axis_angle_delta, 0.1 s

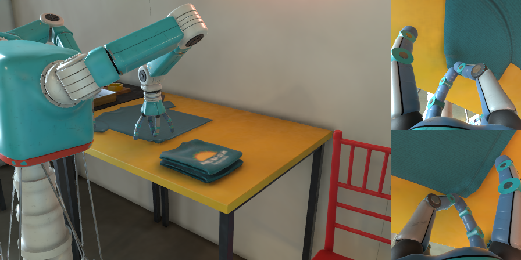R 384 -148 34, 1 0 -100, -28 -96 -1, 0, tips 0 -4 122, 71 0 124, 0 5 123, -70 0 124. L 288 154 34, 1 0 -100, 100 -7 1, 0, tips 0 6 123, 70 0 124, 0 -5 122, -69 0 124. Base. Camera -440 -1147 534, 67 65 -36, 69 -72 -1

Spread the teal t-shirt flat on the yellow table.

right position: -0.1 0.2 0.1; rotation: 0.00 0.04 1.00 1.5; gripper: 2.8; thumb: 0.0 -2.3 0.1; index: 2.2 0.0 -1.2; middle: 0.0 2.3 0.1; ring: -2.1 0.0 -1.1
left position: 0.1 -0.1 0.0; gripper: 3.4; thumb: 0.0 2.0 0.0; index: 1.6 0.0 -0.8; middle: 0.0 -2.5 0.2; ring: -1.8 0.0 -0.9
